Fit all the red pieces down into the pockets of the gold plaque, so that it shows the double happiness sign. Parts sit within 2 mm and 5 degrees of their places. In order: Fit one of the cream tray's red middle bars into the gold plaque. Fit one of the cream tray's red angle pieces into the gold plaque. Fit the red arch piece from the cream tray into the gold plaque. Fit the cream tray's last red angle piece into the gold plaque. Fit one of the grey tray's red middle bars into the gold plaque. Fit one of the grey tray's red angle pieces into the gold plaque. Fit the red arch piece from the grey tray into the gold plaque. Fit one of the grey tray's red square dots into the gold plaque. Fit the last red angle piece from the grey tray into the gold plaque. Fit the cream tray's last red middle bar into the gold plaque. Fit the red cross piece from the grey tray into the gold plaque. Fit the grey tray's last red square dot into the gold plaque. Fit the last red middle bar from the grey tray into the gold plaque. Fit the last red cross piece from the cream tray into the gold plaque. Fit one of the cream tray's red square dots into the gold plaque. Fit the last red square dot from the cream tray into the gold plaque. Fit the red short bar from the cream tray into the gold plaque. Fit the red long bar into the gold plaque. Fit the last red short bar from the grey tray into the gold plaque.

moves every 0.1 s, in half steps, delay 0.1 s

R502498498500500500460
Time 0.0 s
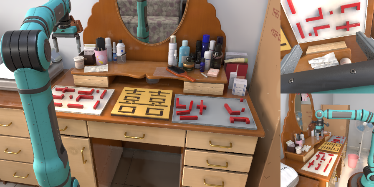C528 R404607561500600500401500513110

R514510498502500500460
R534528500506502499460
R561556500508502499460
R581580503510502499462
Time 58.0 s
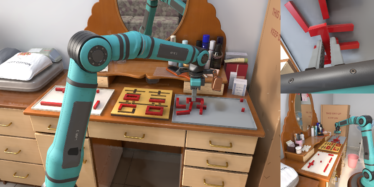C528 R563661525501600499516500599013

R368498570500502502500
R368498571
R368500569500502502500
R372504569502502502500
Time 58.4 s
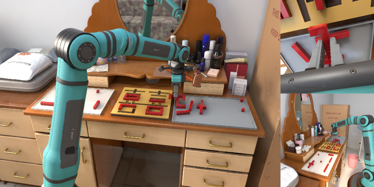C528 R542661537500600499517501599013

R379512564
R403520551502502500500
R427526537
R459520522
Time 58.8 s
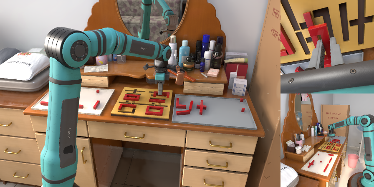C528 R523664547500600500518500598013

hold
hold
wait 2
R498506498
R498516498
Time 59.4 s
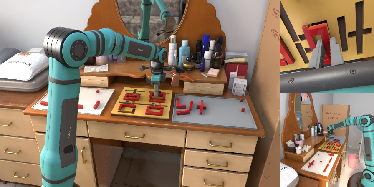C528 R520666549500600500518500598013

R498524498
R498524498
R498522498
R498520498
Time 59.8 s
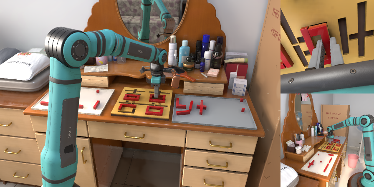C528 R520670549500600500518500598013

hold
hold
hold
R498500498500502500513
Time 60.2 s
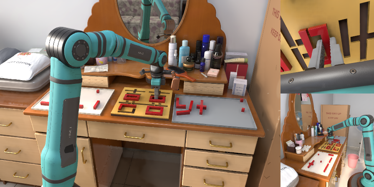C528 R520672549500600500518500598013

hold
R498498498
R498494498500500500500
hold
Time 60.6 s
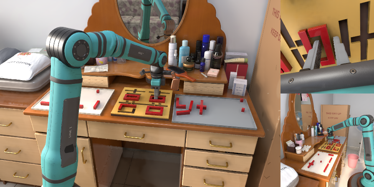C528 R520672549500600500519500598026

hold
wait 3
R498480498
R504462497500502500500
R531446490500512500500
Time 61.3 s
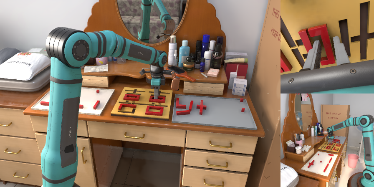C528 R520672549500600500519500598026

R561444480500524500500
R596456470500538500500
R617470463500548500500
R628484459500554500500
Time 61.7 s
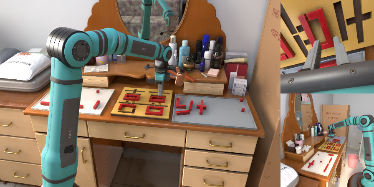C528 R528664547500600500529500596026

R632492458500556500500
R632496457499558498500
R632496457499558498500
R633498457499558498500
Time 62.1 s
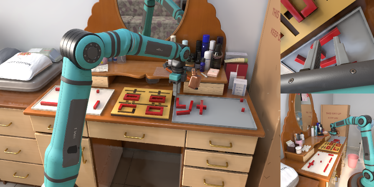C528 R549662540499600500557500582026

R634496458500556500500
R634498457500556500500
R633498458500556497500
R632498457500558497500
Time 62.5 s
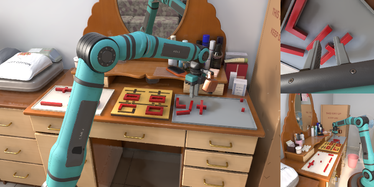C528 R571662534499600500580501560026

R631496457499558497500
R632496459500558500500
R633496458500558500500
R634500457500556500500
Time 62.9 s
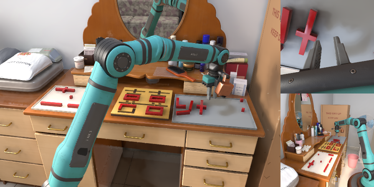C528 R592662527500600500595500531026

R631502457500556498500
R628510459500556498500
R617516461500556498500
R594526470500548500500
